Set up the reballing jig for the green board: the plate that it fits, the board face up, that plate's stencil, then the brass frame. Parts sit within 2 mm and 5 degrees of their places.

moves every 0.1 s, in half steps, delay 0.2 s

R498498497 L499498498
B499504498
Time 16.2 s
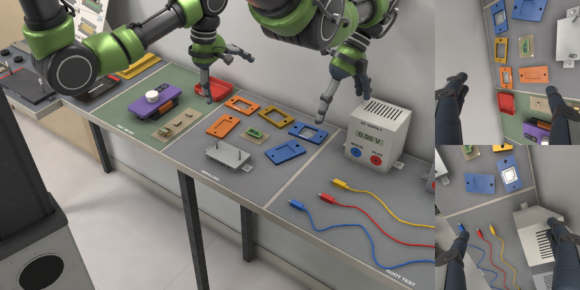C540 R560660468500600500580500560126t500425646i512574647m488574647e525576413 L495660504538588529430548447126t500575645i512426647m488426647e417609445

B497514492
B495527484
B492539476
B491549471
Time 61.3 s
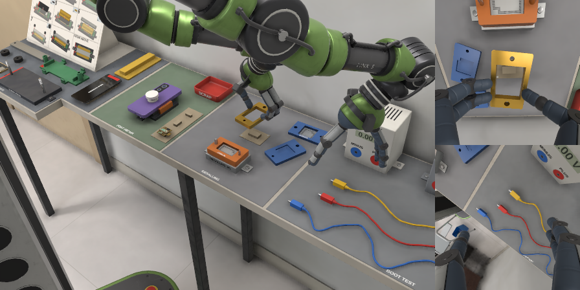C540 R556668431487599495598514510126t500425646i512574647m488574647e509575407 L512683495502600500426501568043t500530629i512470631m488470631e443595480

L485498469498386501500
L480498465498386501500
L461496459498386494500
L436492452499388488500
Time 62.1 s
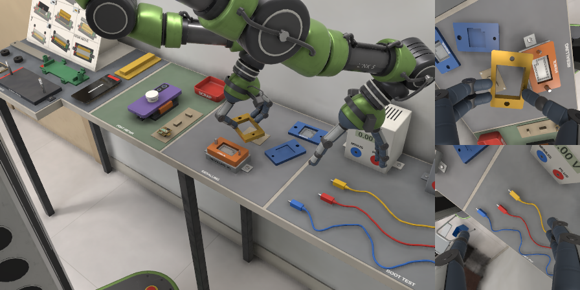C540 R556669431487599495598514510126t500425646i512574647m488574647e509575407 L500683482504600502415505447043t500530629i512470631m488470631e427603482

L461508466
L477510482498486501500
L489506491
hold
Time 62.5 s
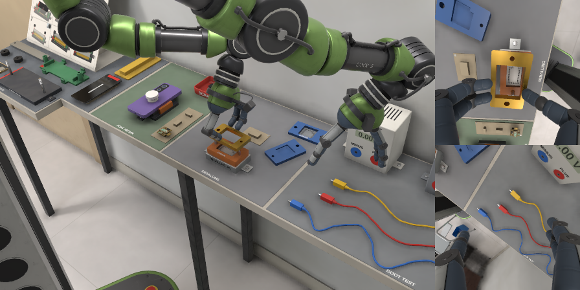C540 R556668431487599495598514510126t500425646i512574647m488574647e510575407 L491684475500600500434500425043t500530629i512470631m488470631e419606481

hold
hold
hold
hold
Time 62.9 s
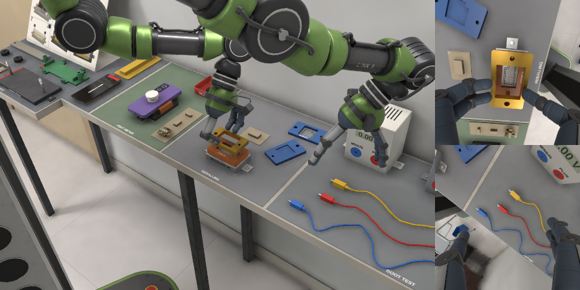C540 R556668431487599495598514510126t500425646i512574647m488574647e510575407 L490685474500600500436500423043t500530629i512470631m488470631e418606481

hold
L497500500
L494502499
L494506499497500500500
L494508499
L497510500
L499512498500500500500
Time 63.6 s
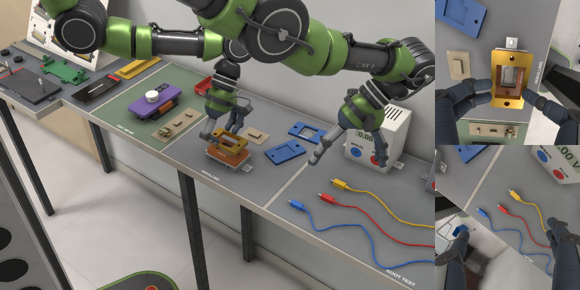C540 R556668431487599495598514510126t500425646i512574647m488574647e510575407 L490685474500600500436500424043t500530629i512470631m488470631e418606481

L499512498
L497512500
L497512500
L497514500
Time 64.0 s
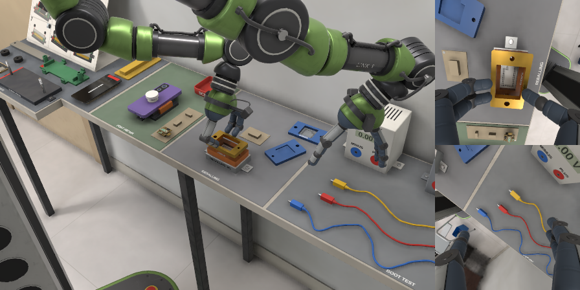C540 R556668431487599495598514510126t500425646i512574647m488574647e510575407 L490688474500600500436500423043t500530629i512470631m488470631e419606481

L497514500
L497512500
L497510500
L497498500
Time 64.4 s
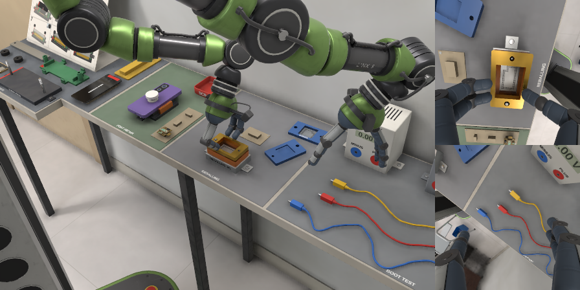C540 R556668431487599495598514510126t500425646i512574647m488574647e510575407 L490690474500600500436500423043t500530629i512470631m488470631e419606481

hold
hold
hold
hold
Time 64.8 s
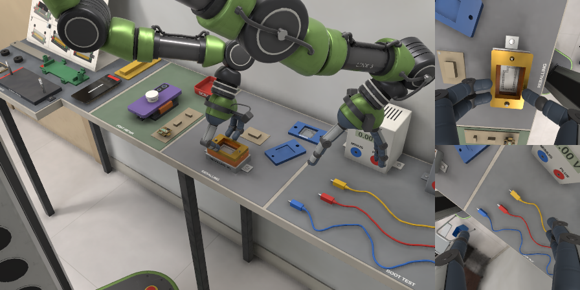C540 R556668431487599495598514510126t500425646i512574647m488574647e510575407 L490690474500600500436500423043t500530629i512470631m488470631e420606481

Lt500482491i500515495m500514495
L497500500t500492497i500507498m500507498
Lt500501500i500499500m500499500
L497496500t500502500i500498500m500498500
L497484500t500504501i500497502m500497502
L497466500500500497500t500505503i500495504m500495504
L494432499503500490500t500511512i500490512m500490513
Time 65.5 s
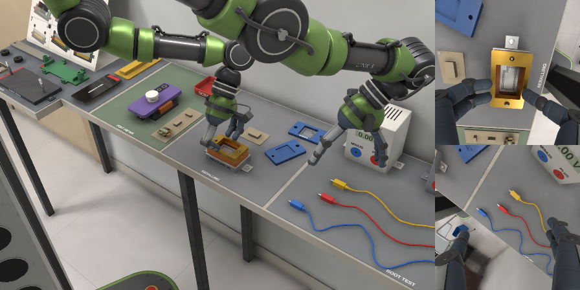C540 R556668431487599495598514510126t500425646i512574647m488574647e510575407 L490690474500600500436500423044t500530629i512469631m488469631e420606481

L487404502504498482500t500514515i500490513m500490513
L465382513507498475500t500511512
L443376524509498471500t500508506i500493505m500493505
L426380534512500469500
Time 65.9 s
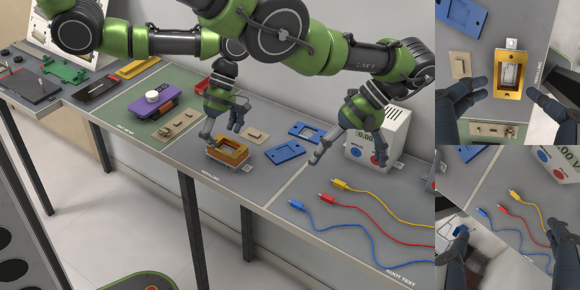C540 R556669431487599495598514510126t500425646i512574647m488574647e510575407 L490682474504600501436503423065t500541639i512459641m488459642e414607480

L416392538513500466500
L427412535512500472500
L439434529511500477500
L460456519507500485500
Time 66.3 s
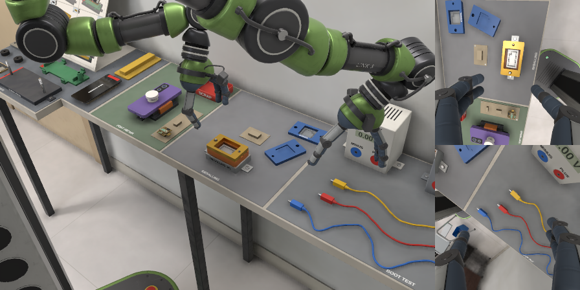C540 R556668431487599495598514510126t500425646i512574647m488574647e510575407 L481664478520598506438518424079t500549645i512453646m488452646e394609479

L474472511506498491500
hold
L492492503
hold
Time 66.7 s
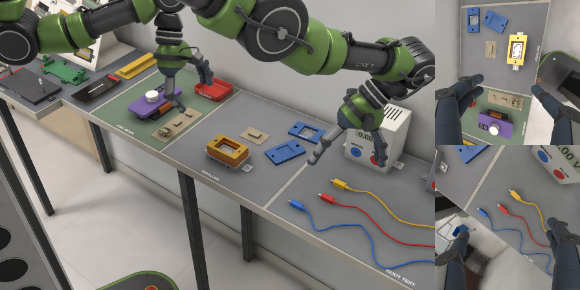C540 R556668431487599495598514510126t500425646i512574647m488574647e510575407 L473655482530595510440527424080t500549645i512452646m488452646e382609477

hold
hold
hold
hold
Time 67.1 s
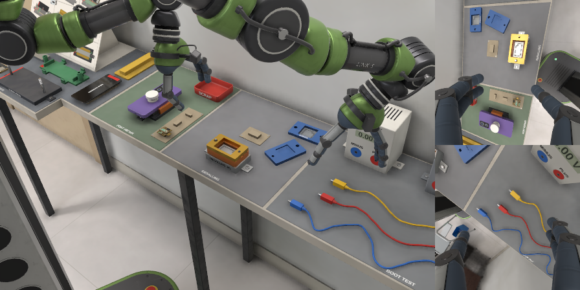C540 R556668431487599495598514510126t500425646i512574647m488574647e510575407 L473654483531595511441528424080t500549645i512452646m488452646e381609477

hold
hold
hold
hold
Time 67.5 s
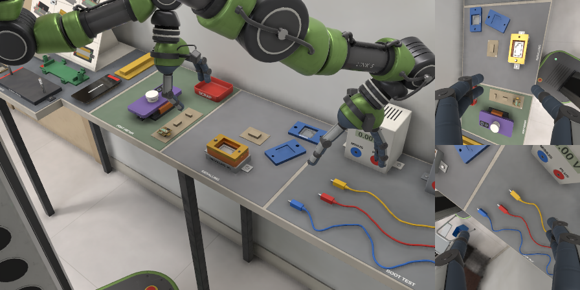C540 R556668431487599495598514510126t500425646i512574647m488574647e510575407 L473654483531595511441528424080t500549645i512452646m488452646e381609477

hold
hold
hold
hold
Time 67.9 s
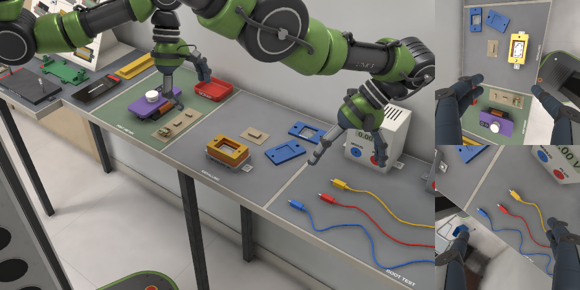C540 R556668431487599495598514510126t500425646i512574647m488574647e510575407 L473654483531595511441528424080t500549645i512452646m488452646e381609477

done
